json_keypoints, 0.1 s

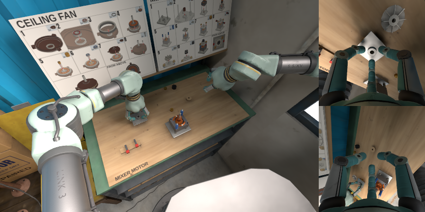R 583 -187 196, 52 3 -85, -85 2 -52, 31, tips 0 -24 147, 21 12 147, -20 12 146. L 587 164 59, -1 0 -100, 100 -4 -1, 37, tips 0 26 147, 22 -13 147, -23 -13 147. Base. Camera 186 145 683, 56 -13 -82, -24 -97 -1
{"right": {"points": [520.7, -190.1, 298.1, 605.1, -187.1, 209.0, 561.3, -186.0, 182.4], "thumb": [0.0, -23.7, 146.5], "index": [20.6, 11.8, 146.6], "middle": [-20.4, 11.6, 146.4]}, "left": {"points": [587.8, 163.9, 178.9, 615.4, 163.2, 58.7, 558.5, 165.6, 59.1], "thumb": [0.0, 26.4, 146.6], "index": [22.5, -13.5, 147.0], "middle": [-23.2, -13.5, 146.9]}, "base": [0.0, 0.0, 0.000]}

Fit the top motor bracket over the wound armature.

{"right": {"points": [520.5, -189.9, 298.3, 604.9, -187.1, 209.2, 561.1, -185.9, 182.6], "thumb": [0.0, -23.4, 146.6], "index": [20.1, 12.2, 146.8], "middle": [-20.6, 11.9, 146.5]}, "left": {"points": [587.6, 163.4, 168.3, 615.6, 162.7, 48.1, 558.5, 165.1, 48.4], "thumb": [0.0, 26.9, 146.6], "index": [22.0, -13.1, 146.9], "middle": [-23.3, -13.6, 146.8]}, "base": [0.1, 0.0, 0.000]}
